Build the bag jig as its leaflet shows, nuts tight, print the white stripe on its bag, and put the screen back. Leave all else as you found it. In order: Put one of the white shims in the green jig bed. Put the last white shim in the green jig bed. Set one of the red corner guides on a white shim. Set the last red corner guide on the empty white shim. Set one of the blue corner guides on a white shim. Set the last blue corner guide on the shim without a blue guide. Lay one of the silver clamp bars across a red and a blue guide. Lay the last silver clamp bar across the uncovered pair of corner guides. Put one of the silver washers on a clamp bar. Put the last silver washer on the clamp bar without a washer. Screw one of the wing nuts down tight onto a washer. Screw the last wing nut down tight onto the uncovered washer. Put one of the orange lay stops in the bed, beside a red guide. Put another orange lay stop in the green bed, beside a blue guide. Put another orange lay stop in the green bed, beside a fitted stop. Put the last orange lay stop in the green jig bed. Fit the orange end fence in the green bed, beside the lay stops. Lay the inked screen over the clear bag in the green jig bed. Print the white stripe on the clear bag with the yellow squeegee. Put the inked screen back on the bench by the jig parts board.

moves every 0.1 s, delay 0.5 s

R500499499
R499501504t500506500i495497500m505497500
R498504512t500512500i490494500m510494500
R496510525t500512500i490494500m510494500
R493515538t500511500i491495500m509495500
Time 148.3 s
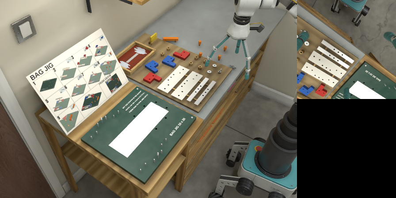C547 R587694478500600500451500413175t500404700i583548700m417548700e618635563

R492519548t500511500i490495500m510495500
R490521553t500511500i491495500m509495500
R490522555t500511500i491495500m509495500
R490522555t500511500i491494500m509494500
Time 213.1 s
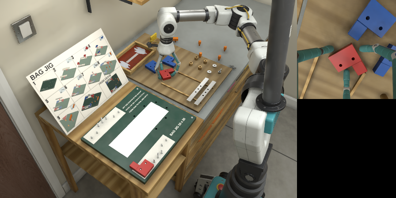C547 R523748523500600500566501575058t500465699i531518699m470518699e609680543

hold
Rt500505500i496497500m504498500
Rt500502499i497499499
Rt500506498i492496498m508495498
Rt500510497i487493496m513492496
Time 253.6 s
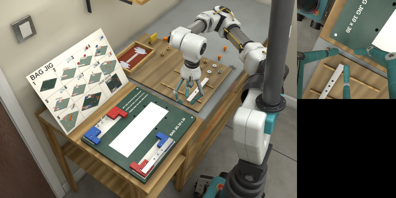C547 R545732465499600499420500559039t500474699i522513699m477513699e589679540

R506511511
R502506503
hold
hold
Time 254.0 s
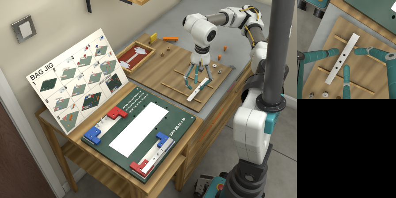C547 R558732487499600499420500559039t500474699i522513699m477513699e623682544

hold
R498504499
R497510499
R497516499
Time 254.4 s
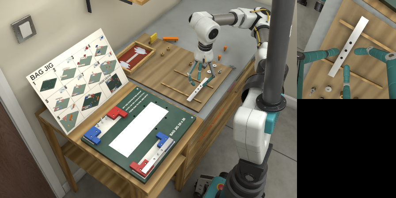C547 R562736494500600500419500559039t500474699i522513699m477513699e633683543

R498517499
R499517499
R500515499
R500513498
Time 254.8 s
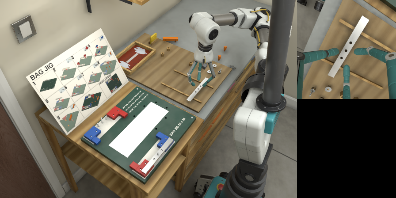C547 R562738494500600500420500559039t500474699i522513699m477513699e633684543

R500509498
R500505498
hold
hold
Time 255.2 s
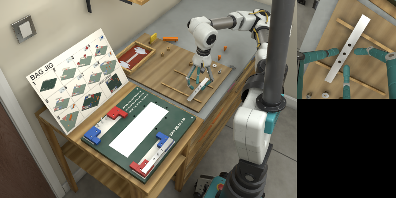C547 R561743495500600500420500559039t500474699i522513699m477513699e633685543

hold
Rt500502500i498498500m501499500
Rt500505500i496497500m503498500
hold
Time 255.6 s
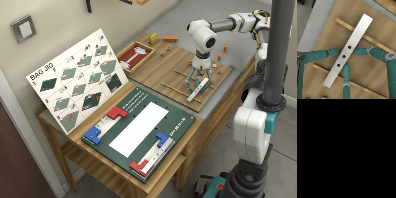C547 R561747494500600500420500559039t500474699i522513699m477513699e634687542

Rt500505500i496498500m503498500
Rt500505500i496498500m503498500
Rt500499500i496497500m503498501
Rt500499500i501500500m503498501
Rm504497500
Rm505497500
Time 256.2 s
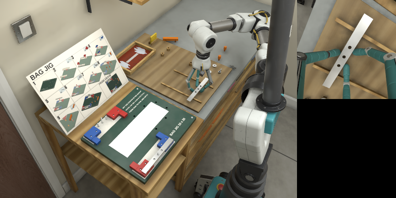C547 R561747494500600500420500559031t500479699i518511699m480511699e634687542

Rm505497500
Rm505496500
Rm506496499
Rt500505498i495497498m505496497
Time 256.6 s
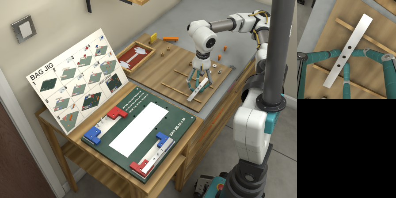C547 R561747494500600500420500559028t500478700i516510700m483510700e634687542

Rt500508498i492495498m506495497
R500498499t500508498i493496498
R500491499i497497499m503494498
R500483499t500506498i500497499m503493498
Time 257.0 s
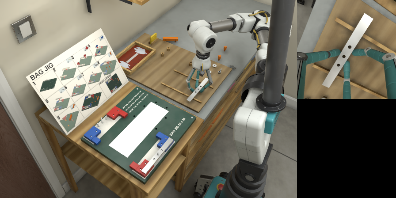C547 R561747494500600500420500559026t500478700i518511700m487508701e634687542

R500476499
R500472498
R496469496i500497500m502493499
R488468493e481489503
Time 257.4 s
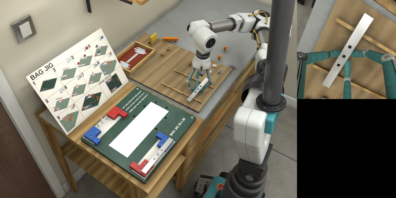C547 R561747494500600500420500559019t500479699i512509698m490508699e634687542

R469475485
R451484477
R437493470
R432497468
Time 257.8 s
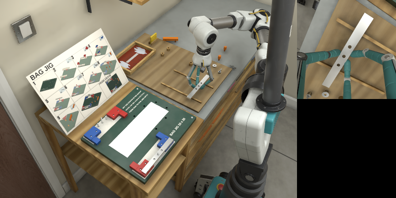C547 R561739495500600500420500559020t500479699i513508698m490508699e632684543

R431498467e425488487
R431499468i501496500m502493498e431483482
R430498468e436483479
R431499468e436492474
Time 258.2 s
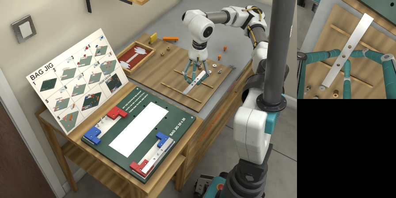C547 R550732490500600500420500559020t500479699i513508698m490507700e611682544

R431498468e439495471
R431498468
R431498468
R430498468
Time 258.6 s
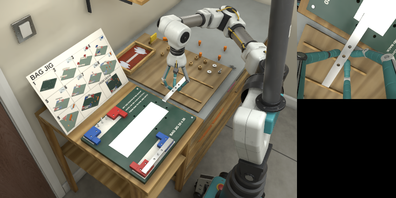C547 R526731479501600500420501559020t500479699i513508699m490507699e584677538

R431499468
R431498468
R431498468500501502500
R431498468
